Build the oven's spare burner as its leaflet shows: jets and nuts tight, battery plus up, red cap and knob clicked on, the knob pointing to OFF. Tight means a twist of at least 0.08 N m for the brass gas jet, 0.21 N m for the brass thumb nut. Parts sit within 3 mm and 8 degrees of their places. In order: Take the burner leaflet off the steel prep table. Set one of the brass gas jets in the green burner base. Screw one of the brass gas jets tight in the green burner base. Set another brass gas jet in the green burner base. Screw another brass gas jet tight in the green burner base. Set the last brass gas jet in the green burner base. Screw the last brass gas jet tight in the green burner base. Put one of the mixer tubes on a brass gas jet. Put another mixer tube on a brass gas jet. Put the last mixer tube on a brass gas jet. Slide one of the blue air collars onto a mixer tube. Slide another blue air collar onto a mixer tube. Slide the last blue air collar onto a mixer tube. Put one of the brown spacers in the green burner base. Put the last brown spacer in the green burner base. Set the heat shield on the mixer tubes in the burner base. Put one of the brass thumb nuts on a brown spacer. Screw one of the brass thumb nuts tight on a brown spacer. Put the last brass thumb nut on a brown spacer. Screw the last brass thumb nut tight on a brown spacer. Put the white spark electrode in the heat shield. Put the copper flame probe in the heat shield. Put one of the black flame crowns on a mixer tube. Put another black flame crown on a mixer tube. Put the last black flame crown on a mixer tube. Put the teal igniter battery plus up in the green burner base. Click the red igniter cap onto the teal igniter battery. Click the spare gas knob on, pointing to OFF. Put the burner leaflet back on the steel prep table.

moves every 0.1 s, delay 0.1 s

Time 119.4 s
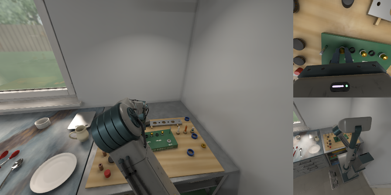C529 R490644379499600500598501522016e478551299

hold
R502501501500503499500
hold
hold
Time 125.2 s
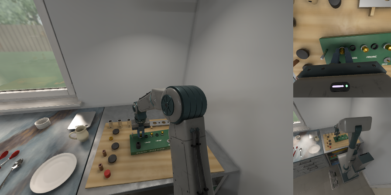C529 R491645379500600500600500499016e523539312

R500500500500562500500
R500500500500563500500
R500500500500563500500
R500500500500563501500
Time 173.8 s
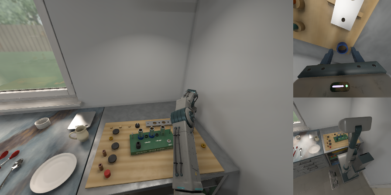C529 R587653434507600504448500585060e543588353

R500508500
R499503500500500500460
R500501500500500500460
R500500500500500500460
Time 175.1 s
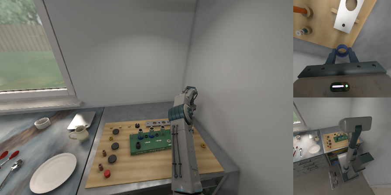C529 R580640428509599506447499585038e530572346

R452481461501500496500
R452484460501500496500
R451485460502500496500
R451484460502500496500
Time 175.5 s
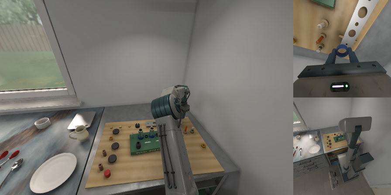C529 R561633413514599509447500585038e512554329

R451484460502500496500e466471451
R452484461502500497500e471475450
R453485462501500497500
R458487466501500497500
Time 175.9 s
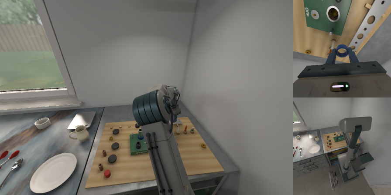C529 R542627397519597513447499585038e501543308

R464490472
R473499479
R482507486500500499500
R491512493
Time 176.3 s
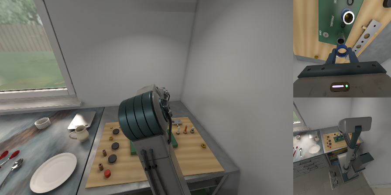C529 R529624387521597514447500585038e497539297

R496511498
R500507500
hold
hold
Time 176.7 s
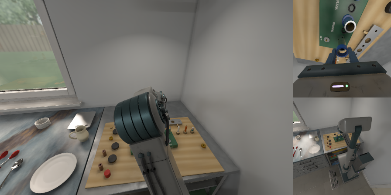C529 R527628386522597514447500585038e496539297

hold
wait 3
R499502499
R499505499
R500505500
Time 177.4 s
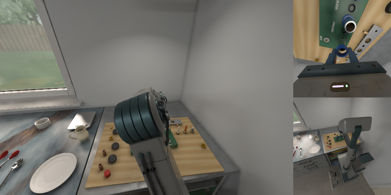C529 R527628385522597514447500585038e496539297

R502503501
R502502501
R501502500499500502500
R500503500498501504500
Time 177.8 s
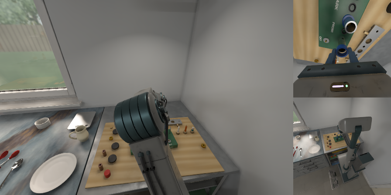C529 R527630386521597513447500585038e496540299

R500502500497501505500
R500502500498500504500
hold
hold
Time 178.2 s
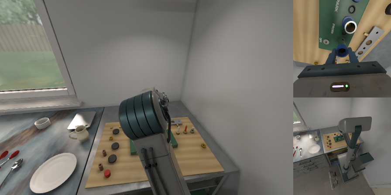C529 R527631386516598511447499585038e498540300

hold
R500502500498500502500
R500505500496500505500
R501509500495500507500
R501512500496500506500
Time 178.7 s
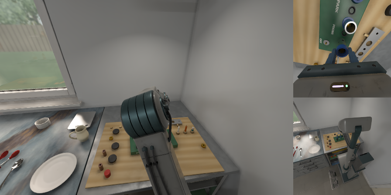C529 R527632386512599507447500585038e500541303

R500516499
R499520500
R500525500
R501528500
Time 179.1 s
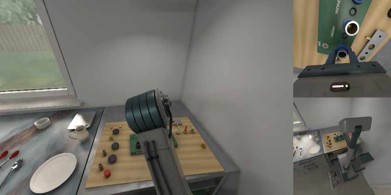C529 R527639386508600505447500585038e499543308

R501523499
R500514499500500500511
R499505500
hold
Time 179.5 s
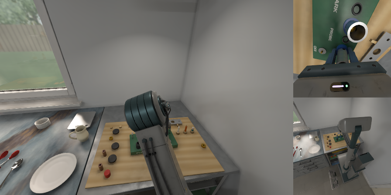C529 R527647385508600505447500585049e498545310

R501500500
hold
hold
hold
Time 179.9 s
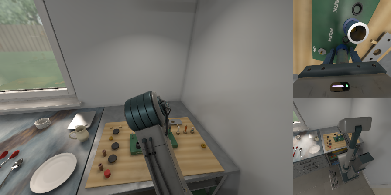C529 R527647385508600505447500585049e498545310

R500492500
R500483500
R499468500
R497458499e504488481
R490453494500496501500e506485475
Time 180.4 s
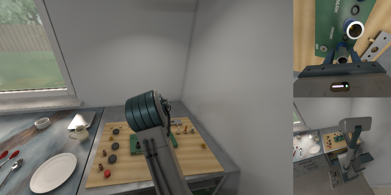C529 R527639385508600505447500585049e500541305

R480457488500492501491
R465471480499487501500
R453486473499483501500
R444500468498480501500
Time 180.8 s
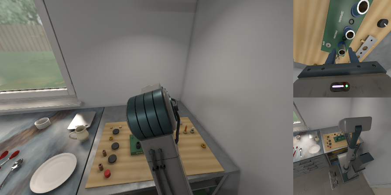C529 R517624380506600505436500577040e503535293

R442507465498480501500
R442511465498479501500
R442512465498478501500
R442511465498478501500
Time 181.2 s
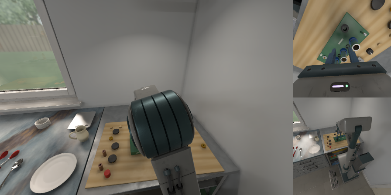C529 R494627366503600505417500556040e505532283

R442511465498478501500
R442511465498478501500e489502489
R442511465498478501500e484504490
R442511465498479501500
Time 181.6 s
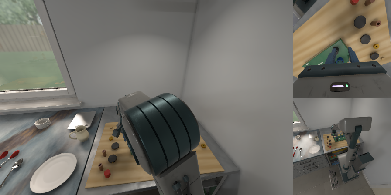C529 R470631352501600503404500528040e501532279

R443511466498481501500
R446510468498484501500
R451510470499487500500
R462513477499490500500
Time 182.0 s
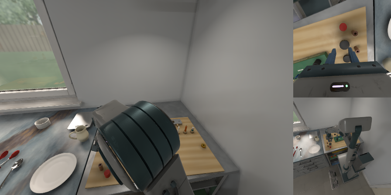C529 R448635339500600501400500502040e493535276

R474517484499493501500
R487517492499496501500
R495513497
R500506500
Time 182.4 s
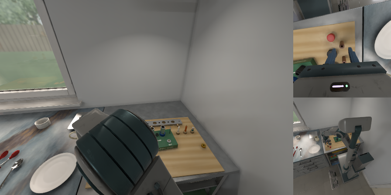C529 R438642333500600500400500493040e488538276

R500502500
hold
hold
hold
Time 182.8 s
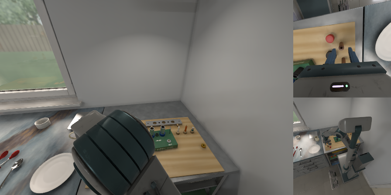C529 R438643333500600500400500493040e488538277

R502504500
R502510499
R502516498
R501518499501500500500
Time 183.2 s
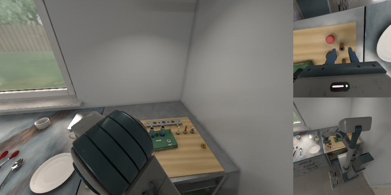C529 R439646332500600500400500493040e486539277

R501515500
R500510500
R500505500
R500502500500500500460
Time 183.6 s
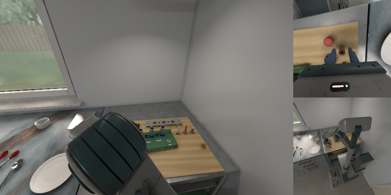C529 R439651332500600501400500494040e484540278

hold
hold
hold
R501499500
R501492500
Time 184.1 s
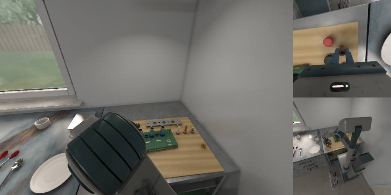C529 R439651332500600500400500494019e484540278

R501484501
R506474507500497500500e512493496
R514468517500493500500
R526469531500488500500
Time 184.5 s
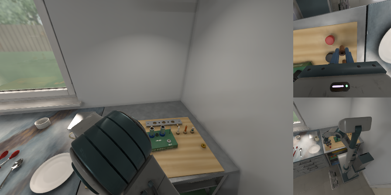C529 R440643334500600501400500491019e489537277

R536474542500484500500
R542478549500480499500
R543478550500477499500
R543478550500477499500
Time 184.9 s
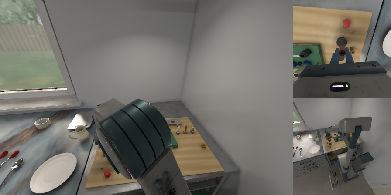C529 R455633351500600500405500467019e496535284

R541479548500478500500
R537481543500481500500
R532484537500485500500
R524494528501489499500
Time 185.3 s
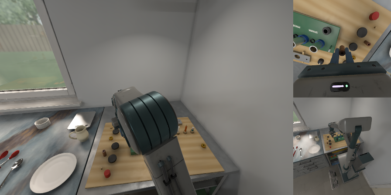C529 R471625369500600500419500442019e500536293

R517504520501492499500e496505512
R509511510
R504511504500499500500
R501507501
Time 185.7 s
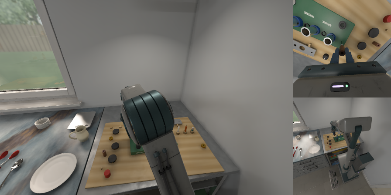C529 R477627376500600500424500434019e499538297

hold
hold
hold
hold
R500503499
